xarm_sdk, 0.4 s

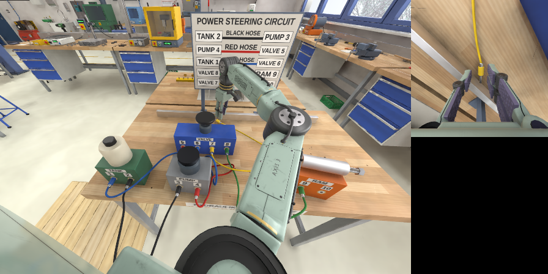R 853 186 69, 3 6 -100, -92 39 0, 33. Base. Head 22 44. Camera 232 31 500, 67 27 -69, 38 -93 0
arm.set_servo_cartesian([852.6, 186.5, 68.9, -180.0, 3.8, -112.7])
arm.set_gripper_position(233)
base.move(0.0, 0.0, 0.0)
head.move(22.0, 44.0)

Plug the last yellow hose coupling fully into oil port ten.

arm.set_servo_cartesian([851.4, 189.4, 56.2, -179.9, 3.8, -113.5])
